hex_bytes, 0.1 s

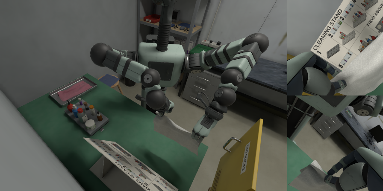R 112 513 423, -1 100 0, 69 0 73, 0, tips 13 32 104, 14 44 104, 5 38 52, -9 36 47. L 234 515 306, 0 100 0, 69 0 73, 0, tips 13 -31 103, 14 -43 104, 5 -38 53, -8 -36 47. Base. Camera 801, 3 68 73, 100 -4 0

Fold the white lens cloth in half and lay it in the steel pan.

8047FA801800800800FFF8008008008008008008008008008008008008027FB800800800800FFF8008008008008008008008008008008008007C978B78D
